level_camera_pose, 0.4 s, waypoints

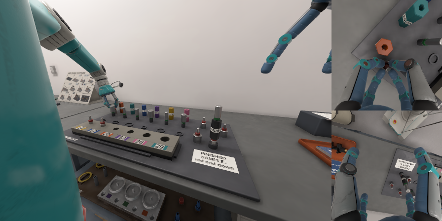R 231 -15 160, 0 100 0, -64 0 77, 126, tips 0 -73 123, 72 0 123, 0 72 123, -72 0 123. L -309 176 633, 32 95 -6, 89 -32 -34, 14, tips 0 15 122, 14 0 121, 0 -13 121, -14 0 122. Base. Head 50 18. Camera 1080, 0 30 95, 100 0 0
R558496290500600500436500577126t500500500i500500500m500500500r500500500 L423544408532595494589468466014t500500500i500500500m500500500r500500500 B500500500 E500500

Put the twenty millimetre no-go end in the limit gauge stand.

L423544408532595494589468466007t500494497i490500496m500509495r510500496
